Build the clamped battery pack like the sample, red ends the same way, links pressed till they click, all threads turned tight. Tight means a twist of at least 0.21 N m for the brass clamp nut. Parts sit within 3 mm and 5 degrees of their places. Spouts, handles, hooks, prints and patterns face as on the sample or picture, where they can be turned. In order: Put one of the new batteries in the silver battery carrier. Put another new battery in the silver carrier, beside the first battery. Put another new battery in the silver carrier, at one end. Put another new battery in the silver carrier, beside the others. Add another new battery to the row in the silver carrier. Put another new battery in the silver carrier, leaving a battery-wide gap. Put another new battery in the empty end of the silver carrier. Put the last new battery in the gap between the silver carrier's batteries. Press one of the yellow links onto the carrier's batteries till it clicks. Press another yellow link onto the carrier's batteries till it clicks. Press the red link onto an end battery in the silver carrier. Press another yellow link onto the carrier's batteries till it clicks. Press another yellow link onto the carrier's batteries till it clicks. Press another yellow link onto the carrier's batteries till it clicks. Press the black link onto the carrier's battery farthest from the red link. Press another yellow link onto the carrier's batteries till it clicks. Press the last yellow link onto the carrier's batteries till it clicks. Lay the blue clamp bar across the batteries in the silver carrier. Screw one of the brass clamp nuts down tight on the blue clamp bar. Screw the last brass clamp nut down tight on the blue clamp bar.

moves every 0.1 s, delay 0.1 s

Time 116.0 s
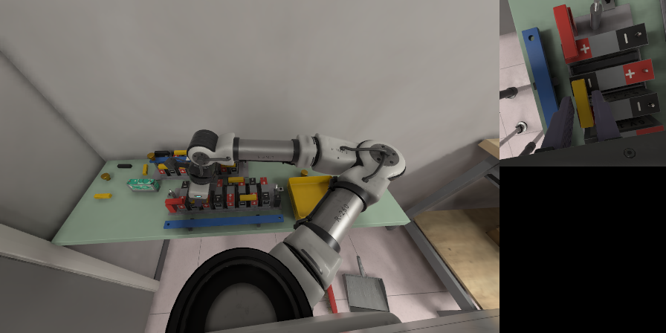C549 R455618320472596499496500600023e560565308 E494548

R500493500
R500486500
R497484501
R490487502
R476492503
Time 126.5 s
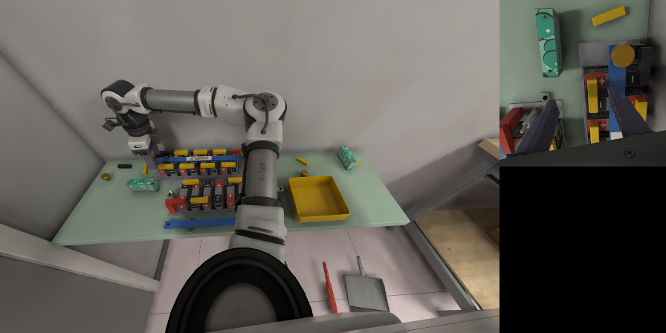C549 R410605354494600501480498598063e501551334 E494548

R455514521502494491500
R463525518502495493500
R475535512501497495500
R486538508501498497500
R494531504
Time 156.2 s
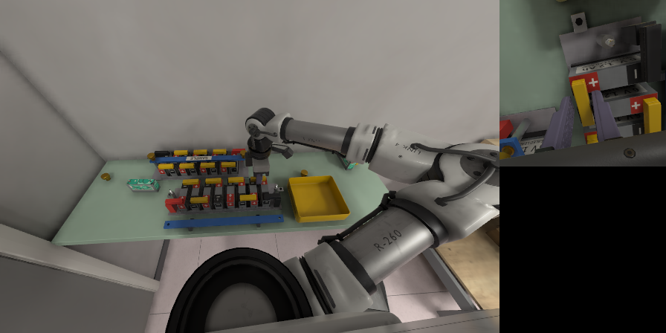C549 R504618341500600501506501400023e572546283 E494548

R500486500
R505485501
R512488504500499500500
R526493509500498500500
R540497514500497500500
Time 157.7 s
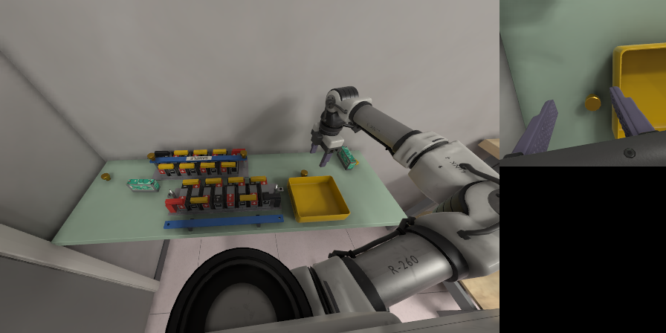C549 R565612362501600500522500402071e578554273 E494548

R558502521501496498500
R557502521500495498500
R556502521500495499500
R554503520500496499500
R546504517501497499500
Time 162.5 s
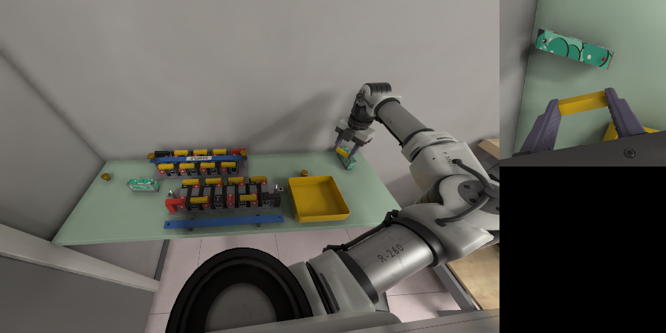C549 R586612367504600502556500417053e577557276 E494548

R445499477499485501500
R445499477500485502500
R445499477500485502500
R445499477500486501500
R444500477500486501500
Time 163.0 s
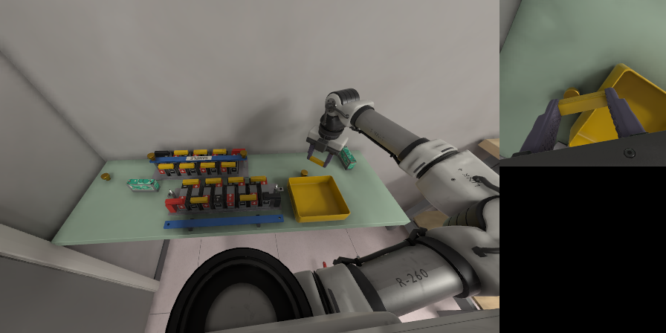C549 R557611355502600503576500435053e580554267 E494548

R444500477499485501500
R445500477499485501500e498498506
R445499477500485501500e498500509
R444500477500485501500
R444500477500485500500
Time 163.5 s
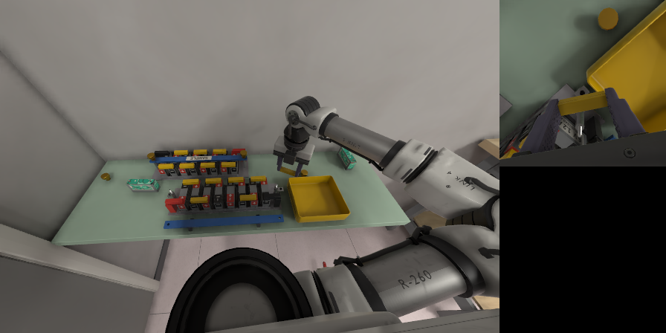C549 R530611344502600503590500455053e579552268 E494548

R445500477500486500500
R446499478500486501500
R446500477500486501500
R446500477500486501500
R448501478500486500500
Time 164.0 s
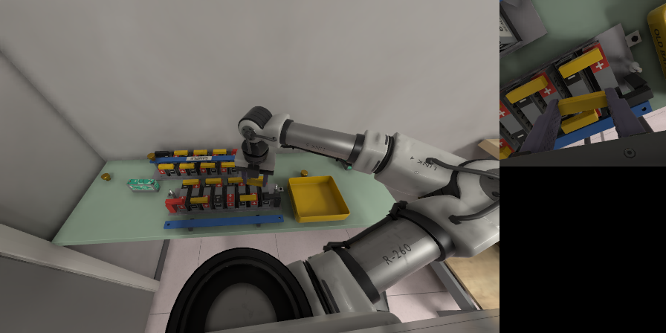C549 R498612330501600503599500484053e574549281 E494548

R456502481500488500500
R464503485500490501500
R477505490500494501500
R488506495500497500500
R495504498
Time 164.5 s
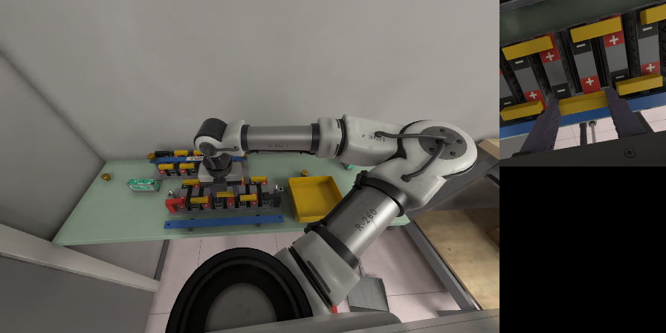C549 R476613321500600504600500504053e563546297 E494548

hold
hold
hold
hold
R500504500500499500500
R500508500501499500500
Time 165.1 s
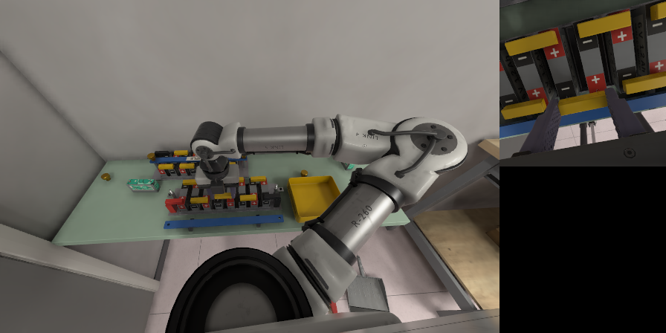C549 R475614321500600504600500505053e562546298 E494548

R500510500
R501510500
R500511500
R500512500
R500513500e500509504
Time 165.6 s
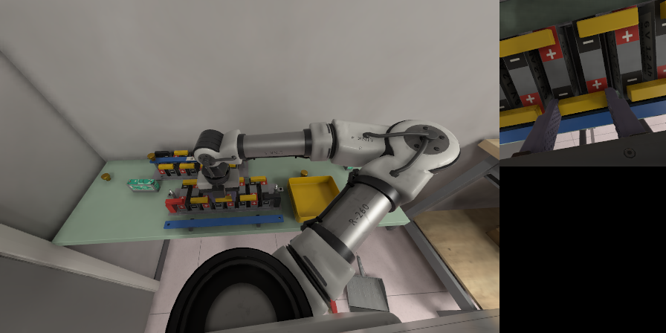C549 R475619321500600505600499505053e562548299 E494548

R500516500
R500517500
hold
hold
R501510500
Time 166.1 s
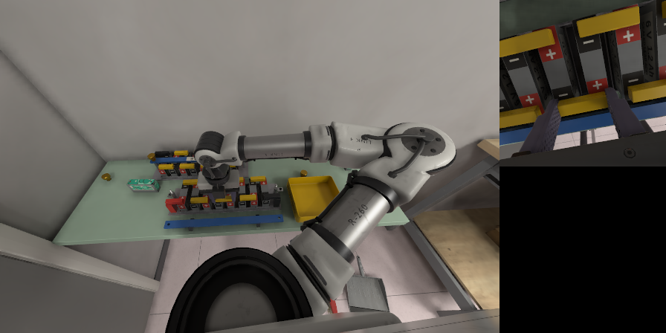C549 R475620321499600505600500505053e562549300 E494548

R500506500
R500503500
R500500500
R500499500
hold
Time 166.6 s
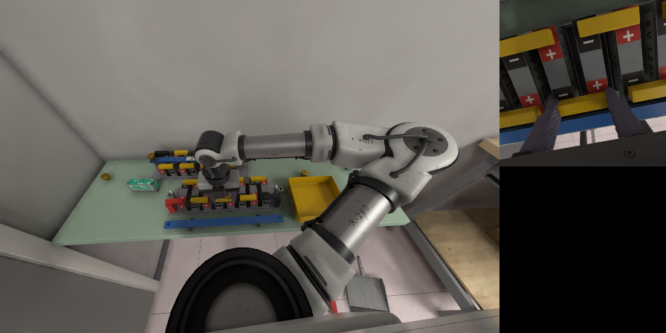C549 R475619321500600505600500505053e563549299 E494548

hold
R500499500500500499510
hold
hold
hold
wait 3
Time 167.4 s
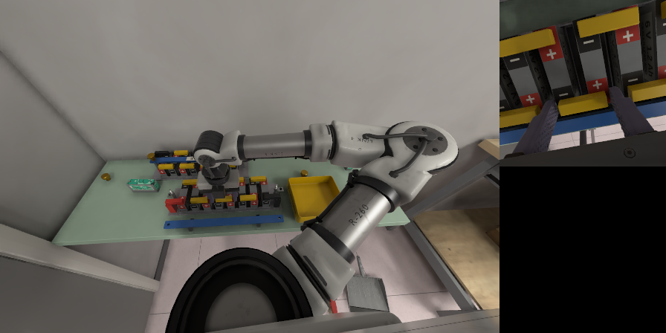C549 R475619321500600505600500505063e562548299 E494548

hold
R500492500
R500484500499499500500
R501483499499496500500
R501486498498491500500
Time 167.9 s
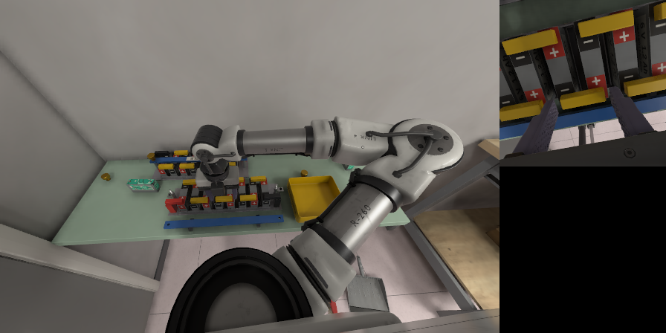C549 R475615321500600505600499507063e562547299 E494548

R500490495496482500500
R500495491495472500467
R500498488494465500500
R501499487493463501500
R501499488492462502500e502524508
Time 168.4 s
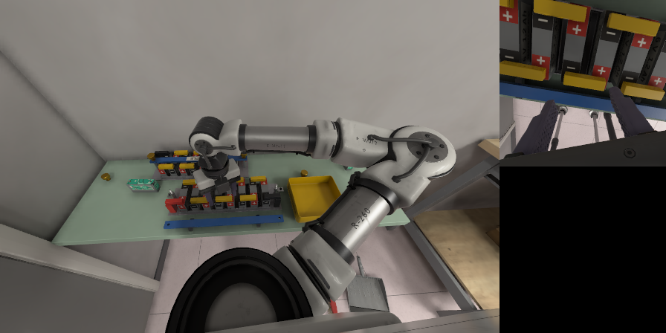C549 R475611316500600496586502550059e563550299 E494548

R501500488492462503500e500525509
R501500488492462504500e500524508
R500500488493462505500e498523508
R500500488493464506500e499524507
R501500489493467506500e498512504
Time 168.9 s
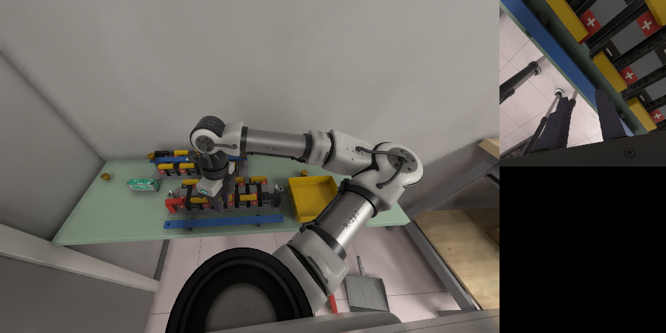C549 R476610310501599483533516593030e564563303 E494548

R501500491494473505500e501499500
R500501493496480504500e500497500
R500505496498489502500e500503501
R500508498499496501500e500507501
R500506500
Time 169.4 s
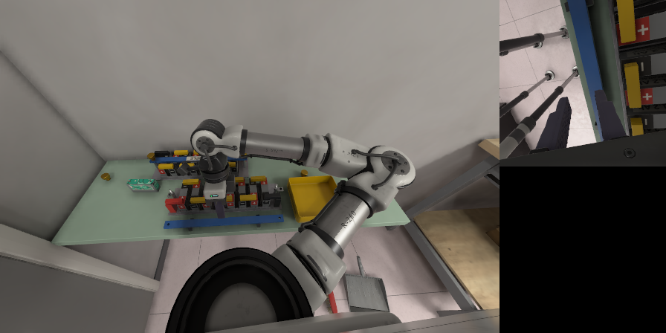C549 R476612306502597476495524597030e563566304 E494548

R500502500500500500500
R500500500
hold
hold
R500506500
R500513500
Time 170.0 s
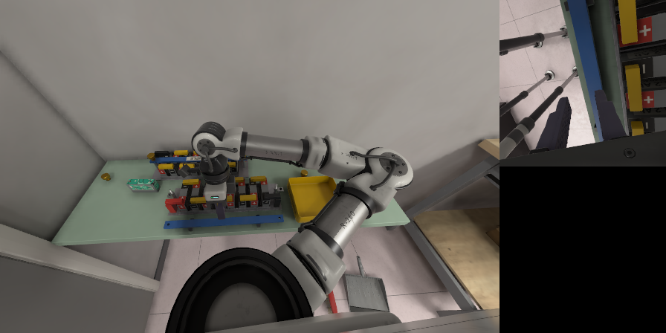C549 R476613306501597476495524597030e563567305 E494548

R500522500
R500528501
R500528500
R500525500
R500519500
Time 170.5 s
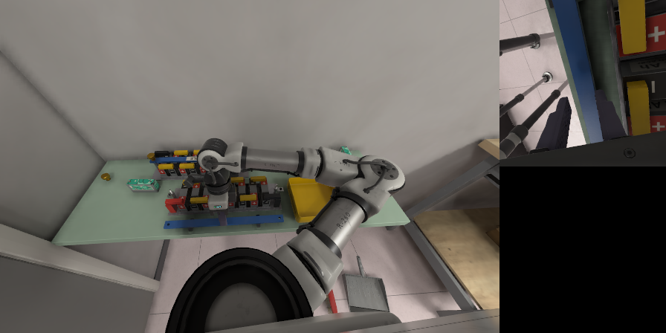C549 R476626306501597476495525597030e564573305 E494548

R500512500
R500505500
R500502500
hold
R500500500500500500470
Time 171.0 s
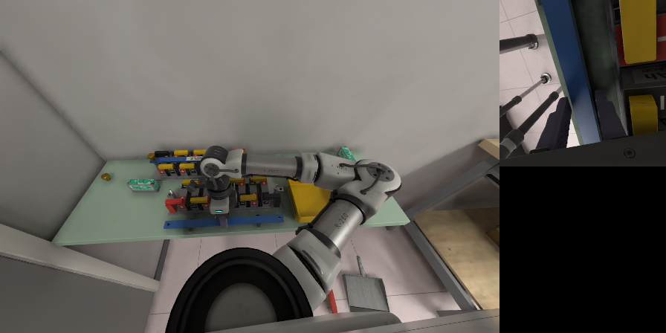C549 R476630306501597476495524597030e564576305 E494548

hold
hold
hold
hold
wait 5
R500491500
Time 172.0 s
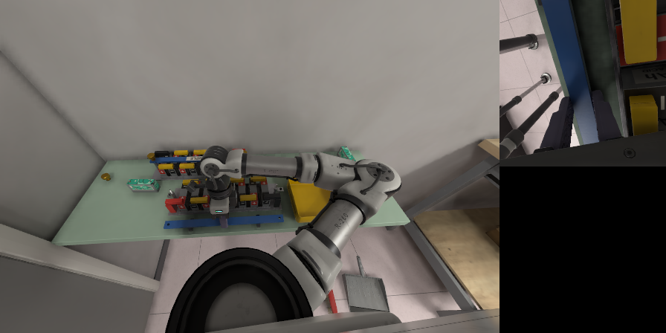C549 R476630306501597476495524597024e564576305 E494548

R500479501
R500463506
R499453514
R498460526
R498475537e491474506
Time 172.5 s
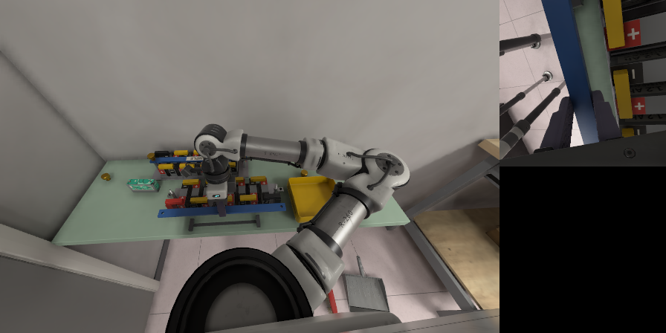C549 R476614310501597476495524597024e563569305 E494548

R498491543e489479508
R498500541e487492511
R498507529
R499509515
R500506506
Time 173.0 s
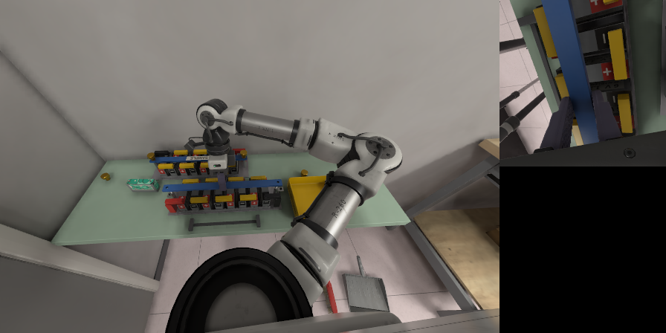C549 R475611329501597475495525597024e558562310 E494548

hold
hold
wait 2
R499503500
R499506500501500501500
R499508500
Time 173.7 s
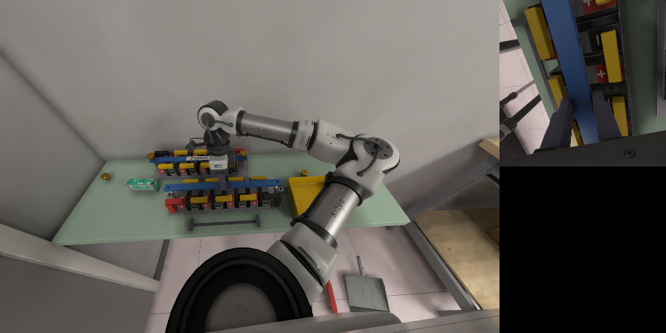C549 R475613330501597476495524597024e557563310 E494548

R500508500
R500507500503500500500
R500505500505500500500
R500504499506500500500
R500503500506500501500
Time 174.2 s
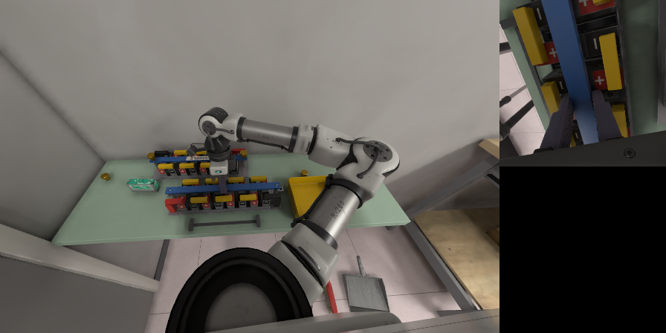C549 R474617330500598480495520598024e558564310 E494548

R500503500505500501500
R500502500504500500500
hold
R500501500
hold
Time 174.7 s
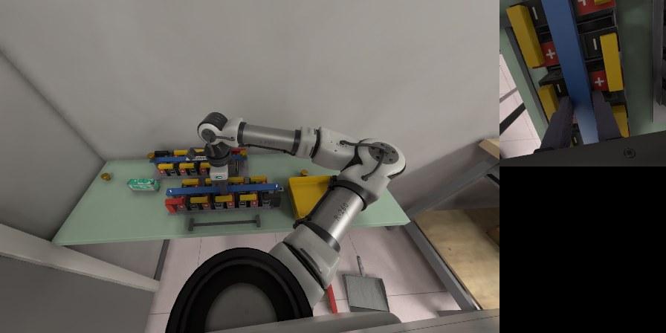C549 R475618330500599489495511599024e560564308 E494548

hold
R500501500500500500510
R500501500500500500507
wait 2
R500502501
hold
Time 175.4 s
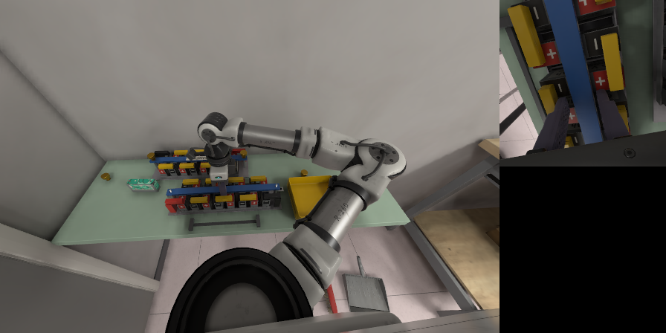C549 R474618330500599489495511599031e560564308 E494548

hold
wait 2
R500494500
R501486501
R503483501
R506485502500498500500
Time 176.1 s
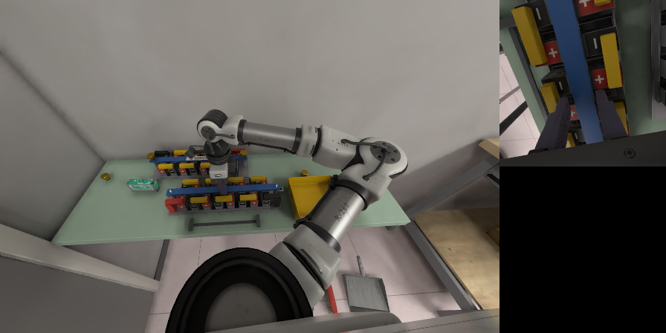C549 R475615330500599489495511599031e560563308 E494548

R517491507501493501500
R530497511501488502500
R541500514501484502500
R547500517502481502517e523506469
R550500518502480501500e522500467
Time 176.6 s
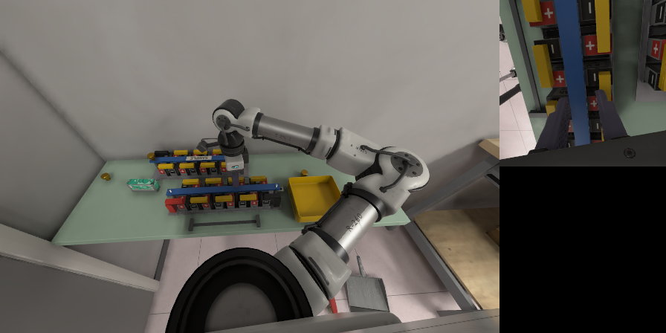C549 R487611334499600490478509597031e567564300 E494548

R551500517502480501500e519492466
R551501517502480501500e516493468
R551501518503480501500
R551501518502480501500
R550501518502479501500
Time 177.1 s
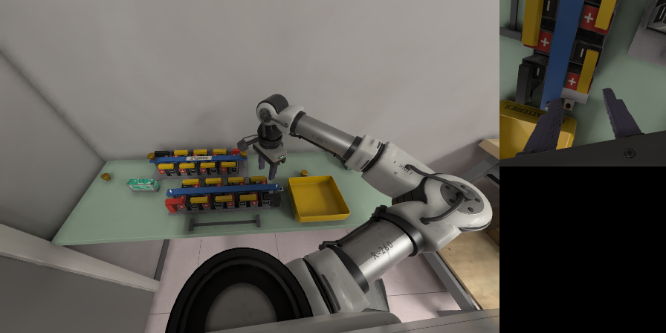C549 R514611343500600495445504583048e576564282 E494548

R550503518502479501500e506493481
R550504518502480500500e505491483
R549506517503481500500
R544510515502482500500
R534514512501486500500
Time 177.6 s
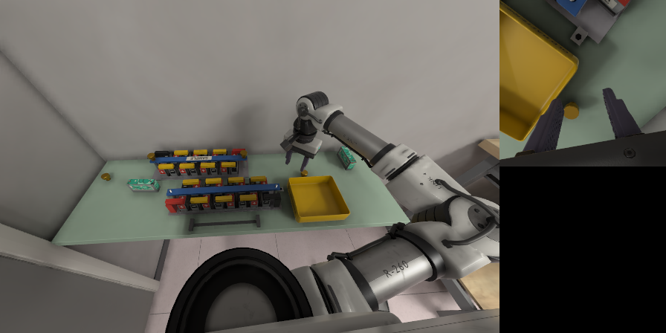C549 R541613353500600498418501558048e580565273 E494548

R522516508501490500500
R511516504
R504513502
R500508500
R499503500
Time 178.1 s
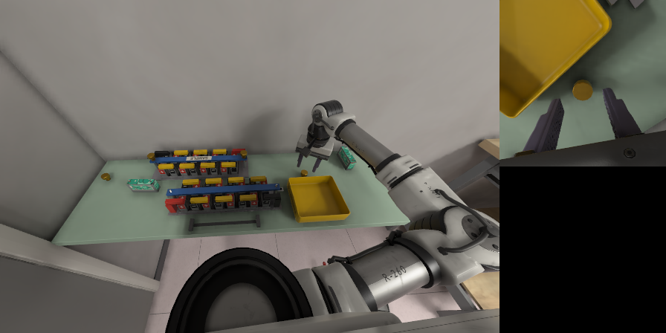C549 R552621356500600500410500544048e581570272 E494548

hold
hold
hold
R500509500
R500517500
R500519500
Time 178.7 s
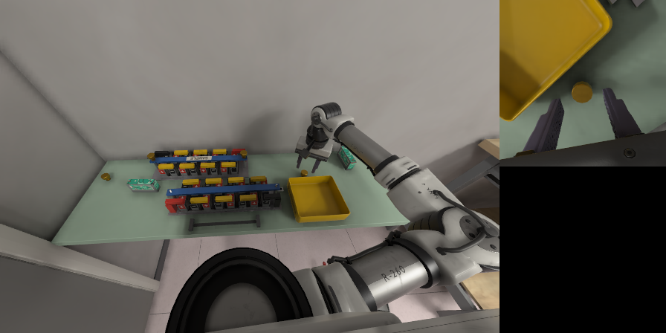C549 R552623357500600500411500545048e581571272 E494548

R500516499
R500509499
R500503500
hold
R500500500500499500460
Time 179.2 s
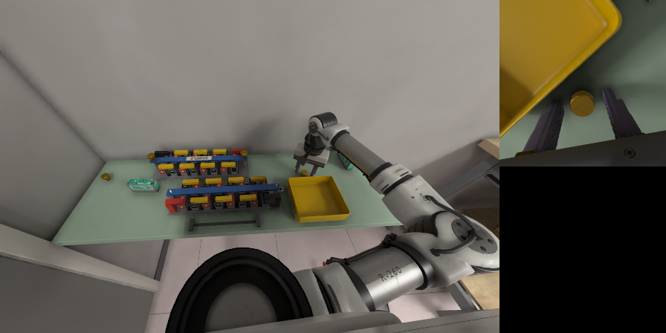C549 R552629356500600500411500545048e581574271 E494548

R500500500500499500460
R500500500500500500460
hold
hold
R500500500500500500466
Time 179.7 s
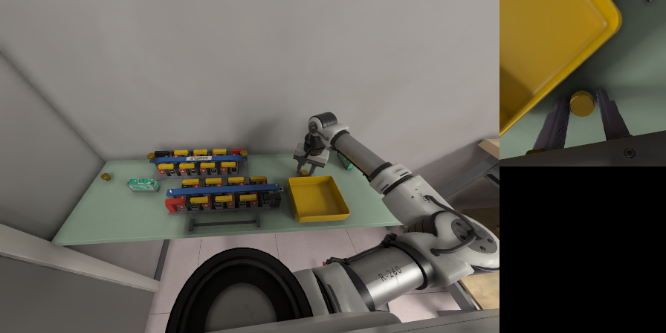C549 R552629356500600500410500544027e581574271 E494548

hold
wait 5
R500491500
R499480499500499500500
R495467496500496500500
R489459491500491500500
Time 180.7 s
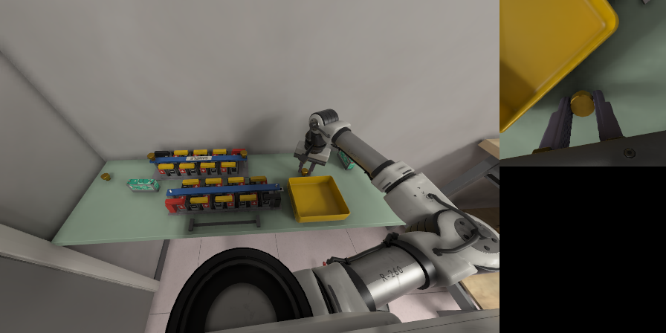C549 R552626356500600500410500544026e581572271 E494548

R479462484500484500500
R470472478500478500500
R465484474500474500500
R464492472499472501500
R464497472499472501500
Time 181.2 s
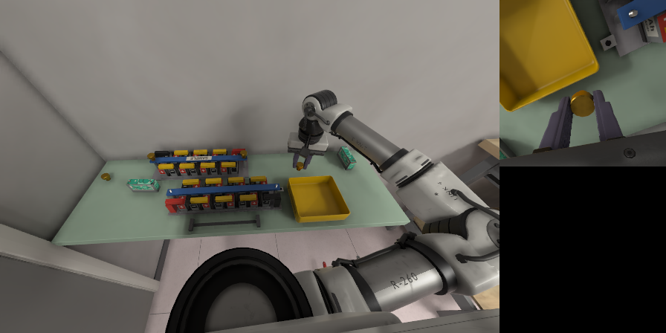C549 R540609347501600501401501513026e581564268 E494548

R464499474500473501500
R468500477500476501500
R474500481500480500500
R483502487499487500500
R491504493499493501500
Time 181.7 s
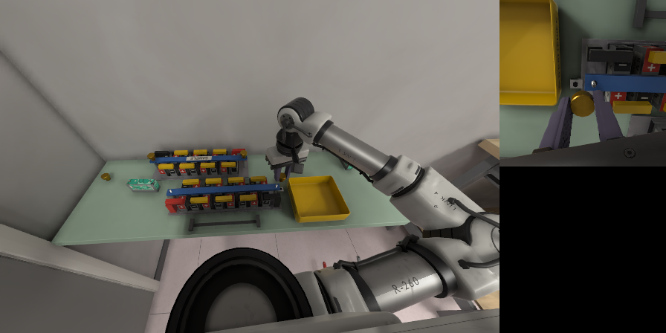C549 R522609334501600501406501467026e581566268 E494548

R496503497
hold
hold
hold
hold
R501503501500500499500
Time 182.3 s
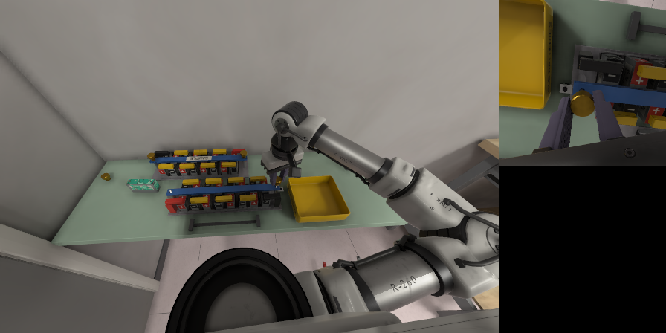C549 R519610332500600500408500461026e581567268 E494548

R501507501
R500509500
R500508500
hold
R500501500
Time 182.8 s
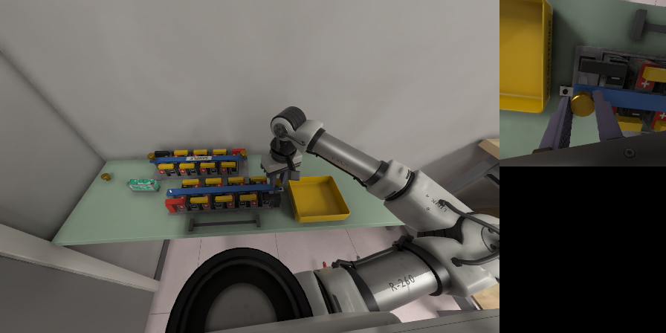C549 R520613332501600500408500461026e581568269 E494548

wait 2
R500501500500508500500
R500501500500519500500
R500501500500533500500
R500501500500546500500
R500501500500553500500
